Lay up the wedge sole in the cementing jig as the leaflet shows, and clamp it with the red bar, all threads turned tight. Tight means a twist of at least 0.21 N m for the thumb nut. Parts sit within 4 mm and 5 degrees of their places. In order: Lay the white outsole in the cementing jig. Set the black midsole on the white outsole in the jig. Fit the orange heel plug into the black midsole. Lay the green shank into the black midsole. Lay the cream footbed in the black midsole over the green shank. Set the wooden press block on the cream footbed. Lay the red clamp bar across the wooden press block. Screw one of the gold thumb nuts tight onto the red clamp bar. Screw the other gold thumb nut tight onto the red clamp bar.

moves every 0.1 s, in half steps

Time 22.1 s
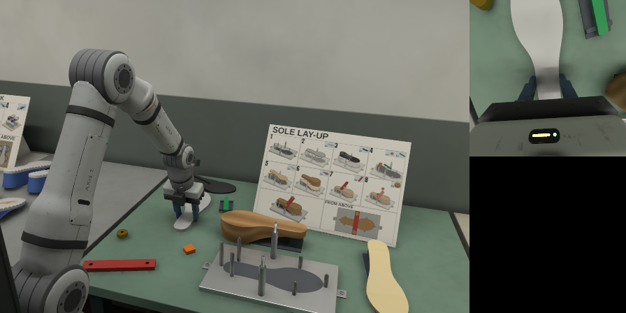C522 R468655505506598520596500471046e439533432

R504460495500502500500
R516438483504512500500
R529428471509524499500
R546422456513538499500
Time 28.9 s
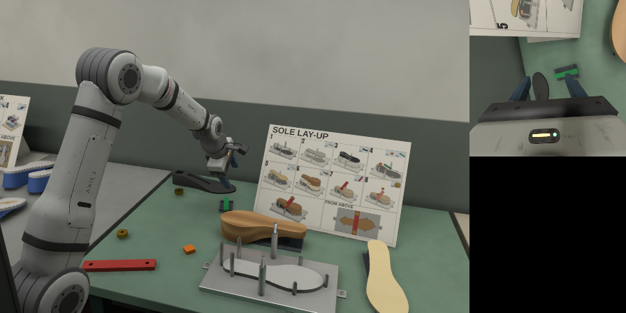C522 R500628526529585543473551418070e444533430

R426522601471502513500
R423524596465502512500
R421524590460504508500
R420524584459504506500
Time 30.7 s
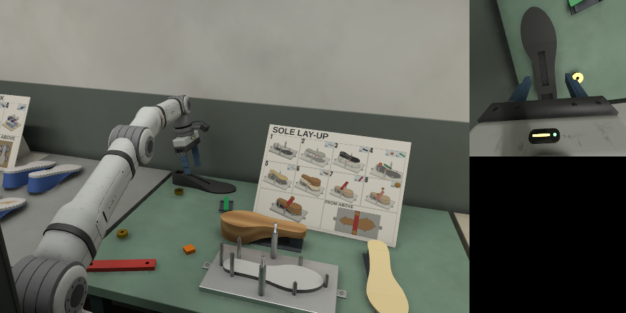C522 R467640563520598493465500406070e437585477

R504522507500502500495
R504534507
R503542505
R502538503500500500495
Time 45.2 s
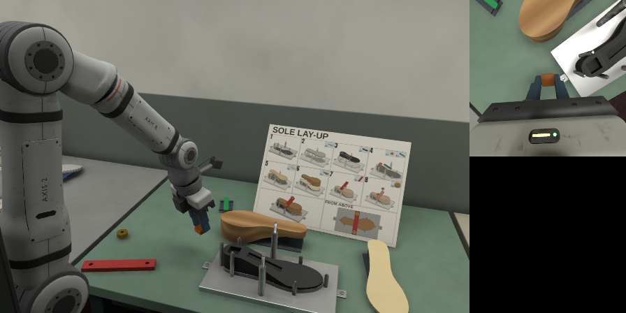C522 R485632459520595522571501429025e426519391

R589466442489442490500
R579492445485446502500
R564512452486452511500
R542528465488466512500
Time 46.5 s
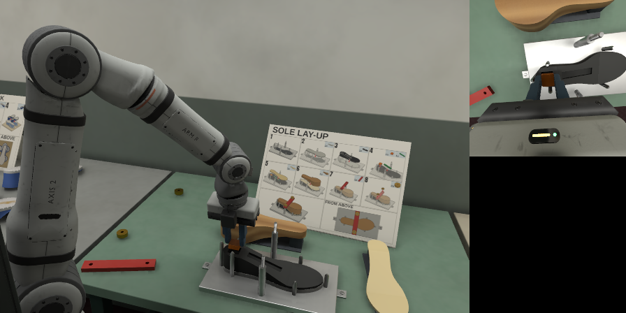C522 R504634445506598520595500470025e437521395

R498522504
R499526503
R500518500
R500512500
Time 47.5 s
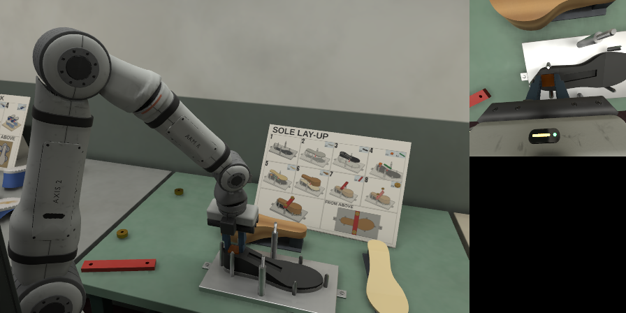C522 R503639445506598520595500470028e440522397

hold
hold
hold
R500480500
R500460504500498500500
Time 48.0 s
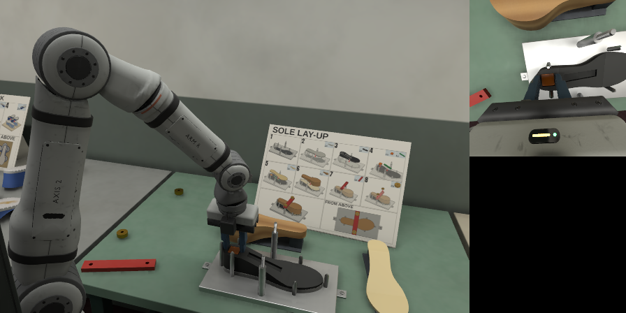C522 R503638445506598520595500470030e439521396

R502444522504496495500
R504442549509496488504
R503458585515494479500
R503478613521490473500
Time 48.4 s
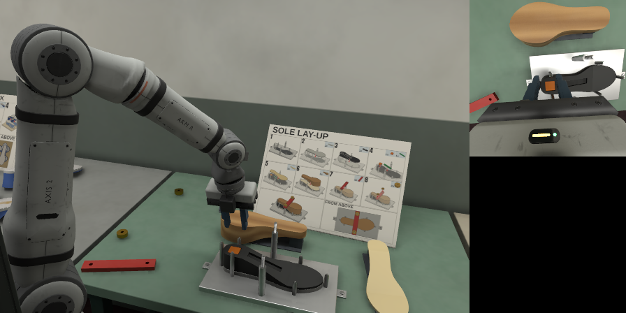C522 R504627455514596526596493473034e434520394

R501498626521488473500
R500506627519488477500
R494514625515488486500
R490520623510486494500
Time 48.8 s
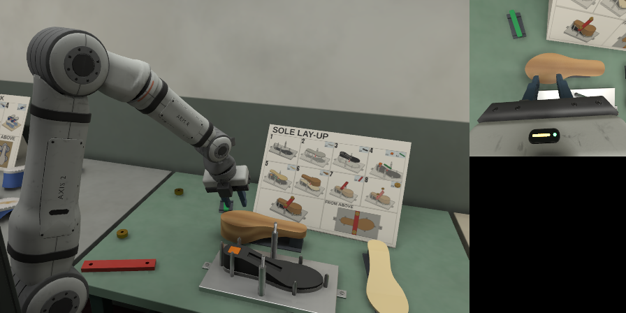C522 R505628481526588539596481479034e438522404

R487524620508486502500
R482528621506484510500
R478532618505482516500
R478536614505482520500
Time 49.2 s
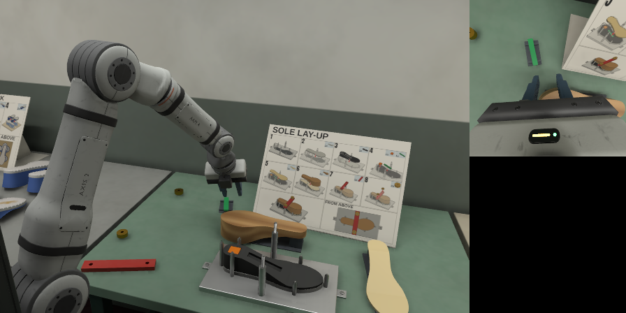C522 R502633507516588545599487490034e446529420

R477536601505484520500
R481534584506486517500
R484532561505490511500
R491528538504494507500
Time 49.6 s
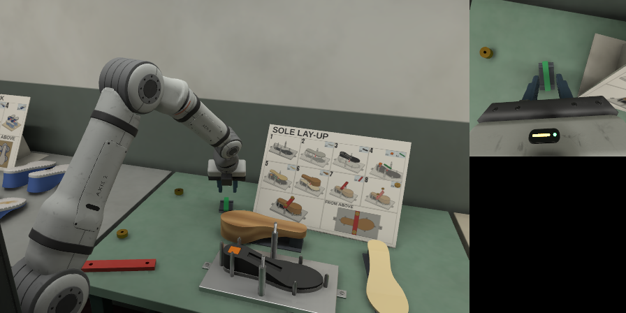C522 R498640525501587549600499499034e453538433

R495516519
hold
hold
hold
hold
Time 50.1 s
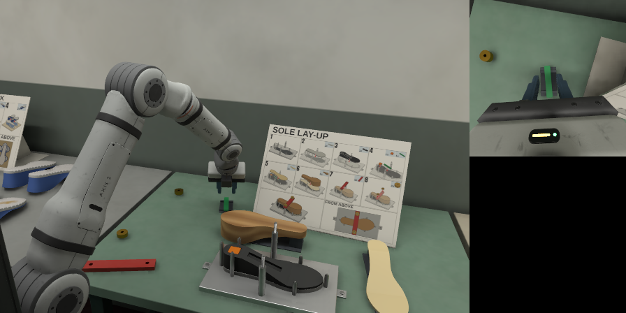C522 R497642527499587550600500500034e454540435

hold
hold
R501512497502500499497
R501526495503498498500
R500536496503498498497
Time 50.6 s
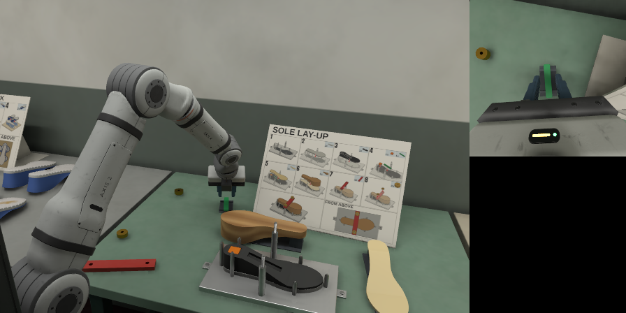C522 R497646527500586551600499501029e455540435

R501536497
R499532498500500500497
R500522500
R500510500
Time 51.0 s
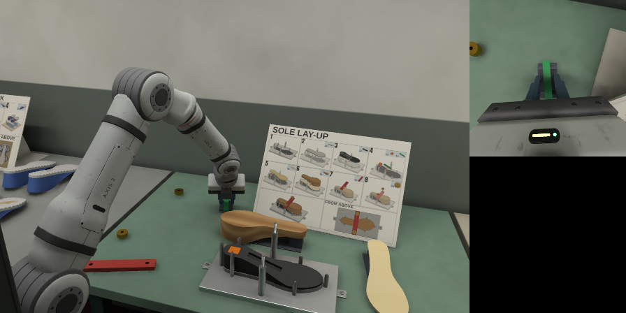C522 R497652527500586551600499501026e456542438

hold
hold
R500500500500500500496
hold
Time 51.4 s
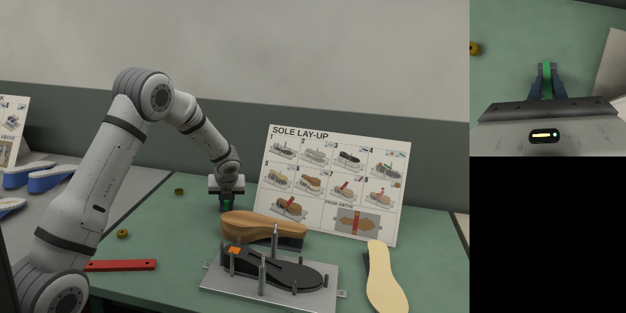C522 R497652527500586551600499501022e456543438

R500500500500500500496
hold
R499500498500500500496
hold
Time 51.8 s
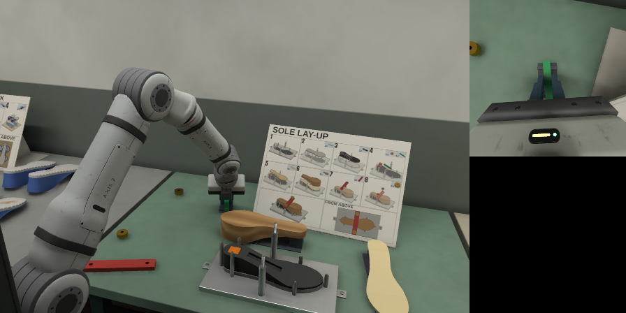C522 R497652527500586552600499501015e456543438

R500500500500500500496
hold
R500500500500500500496
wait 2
R502480499500502500500
R506458494498504501500
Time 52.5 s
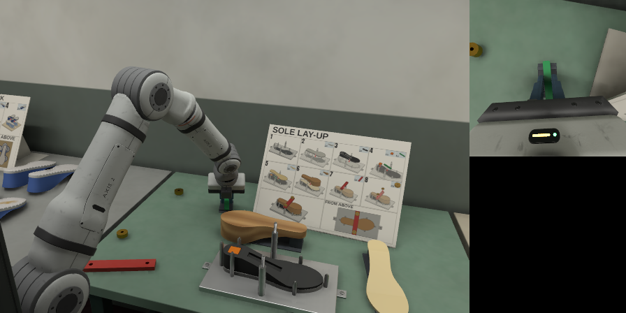C522 R498649526500586551600499500015e456542437

R515438479497512502500
R529430463496524500500
R543424444496538498500
R551424427497548495500
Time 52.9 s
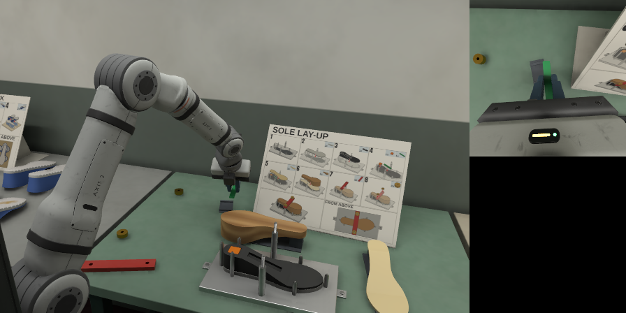C522 R504635517511587548598499480015e452535428

R556430415501554495500
R558436411507558496500
R557444405512560497500
R553448398516562500500
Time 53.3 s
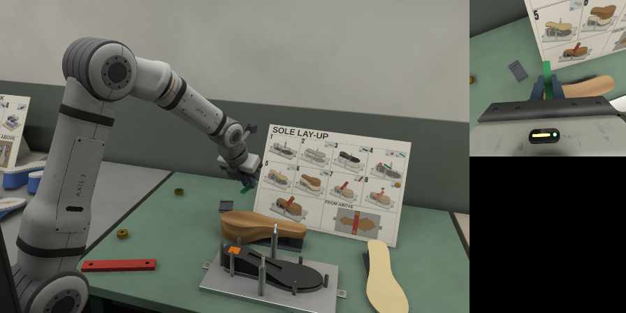C522 R516622497533584544581499441015e445526414

R547456392519562507500
R540462389518562515500
R535474385512564523500
R528484385506564529500
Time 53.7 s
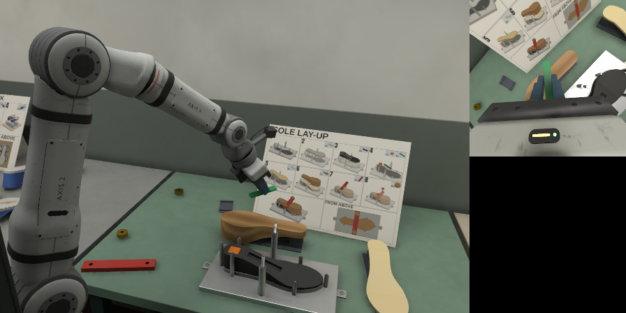C522 R523614473541584536545515412015e438522400

R520496390499562533500
R510506398493558535500
R506518405486554532500
R501530413482552528500
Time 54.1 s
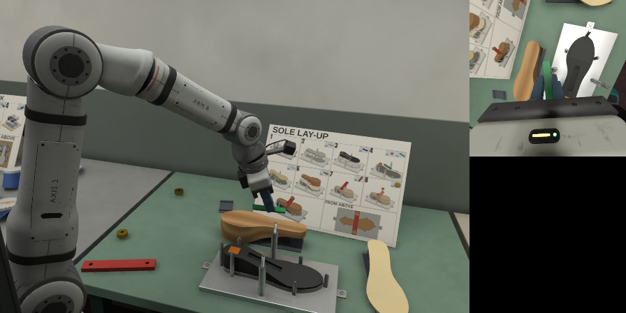C522 R525616452531594516502516401015e437521396

R498552419477552523500
R496570425476548519500
R497582445484536512500
R496580467491522505500
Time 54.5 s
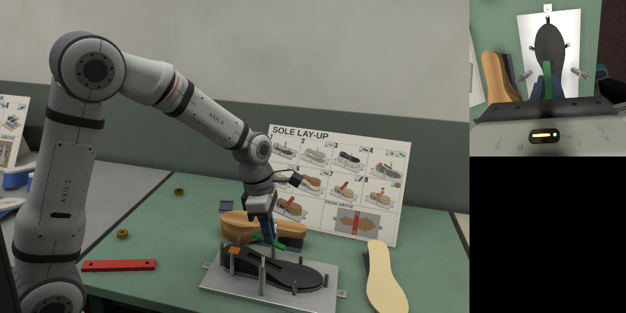C522 R524631439522598495471502404015e444523400

R496568486
R500550496498502501500
R499526498
hold
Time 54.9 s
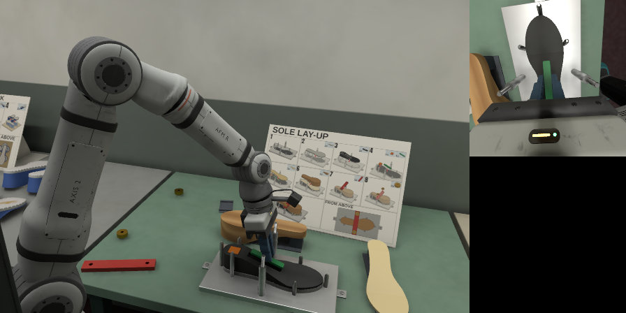C522 R524640437521598493469500405015e450525403

hold
hold
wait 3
R500508500500502500500
R498516501
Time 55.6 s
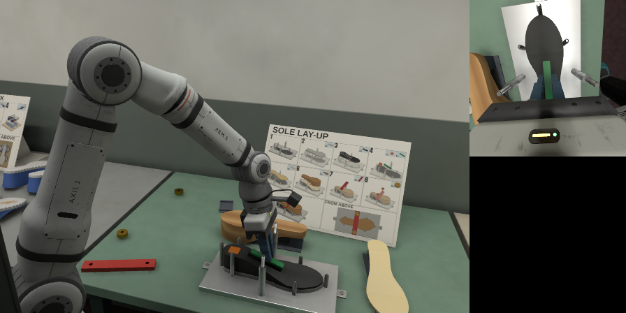C522 R524640437521598493468500405015e450525403

R498518501499500503500
R498512501
R500506500
hold
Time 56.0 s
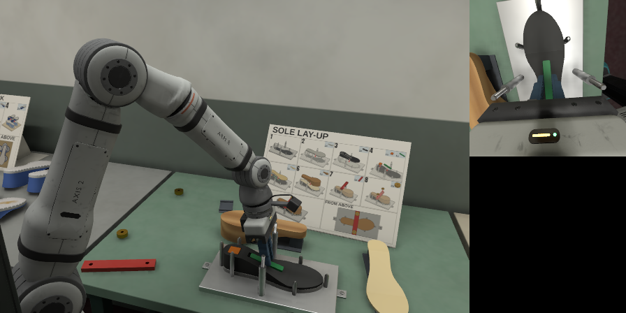C522 R524643438520598493468499405015e452526404

hold
R500500500500502500510
R500500500500502500508
R500500500500500500500
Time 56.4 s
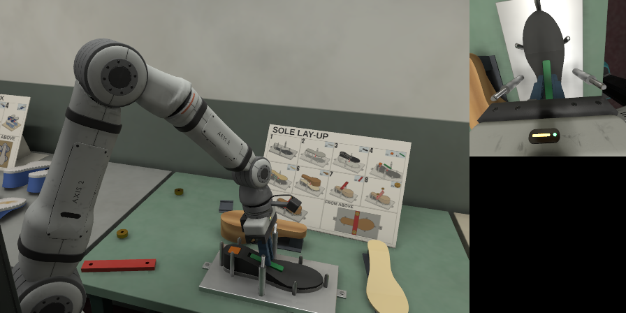C522 R524643438520598493467499405018e452526404

hold
hold
hold
R500500500500500500496
hold
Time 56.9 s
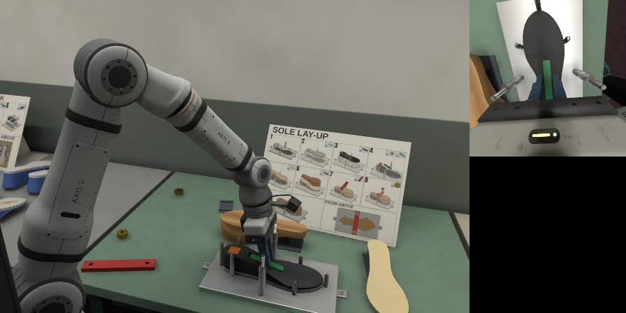C522 R523643437520598493468499405019e452526404

R500500500500500500496
hold
R500500500500500500496
hold
R500500500500500500496
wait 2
R498500501502498499500
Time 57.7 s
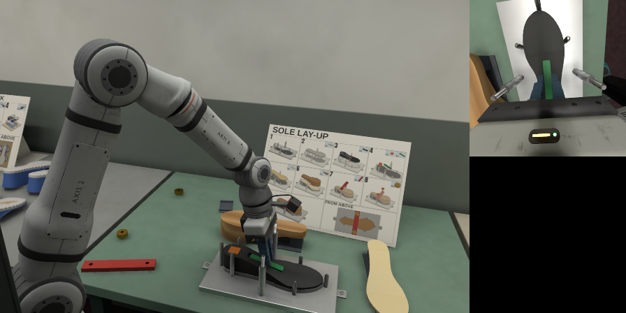C522 R523643437520598493468499405015e452526404

R497498499502496499500
R496498500
R498498501500498500500
hold
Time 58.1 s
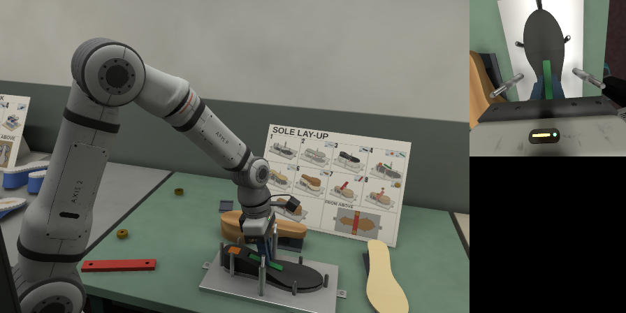C522 R523643438520598494470500405015e451526404

R500500500
hold
hold
R500500500500500500510
R500500500500500500508
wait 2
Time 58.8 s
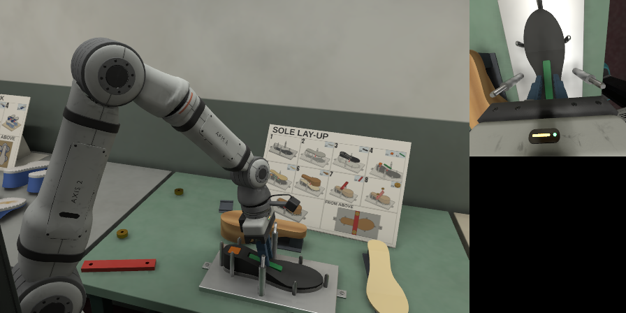C522 R523643438520598494470500405023e451526404

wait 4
R500500500500500500496
hold
hold
R500500500500500500496
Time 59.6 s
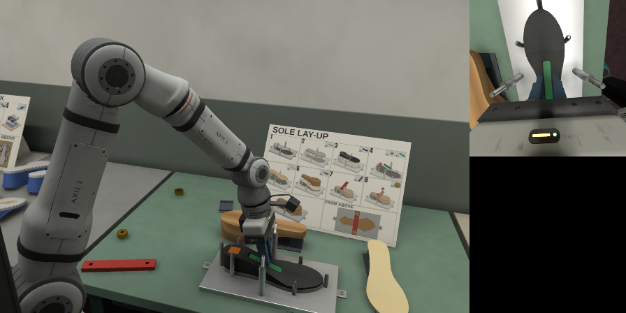C522 R523643438520598494470500405019e451526404

hold
R500500500500500500496
hold
R500500500500500500497
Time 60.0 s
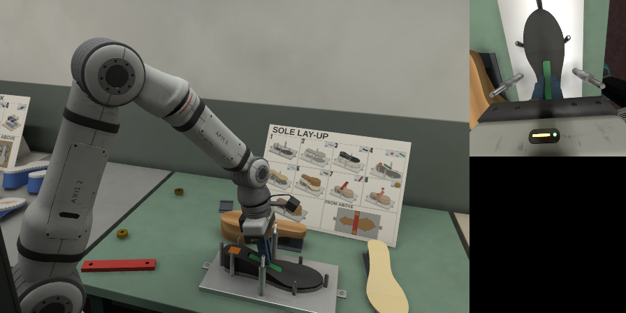C522 R523643438520598494470500405011e451526404

hold
R500500500500500500497
hold
hold
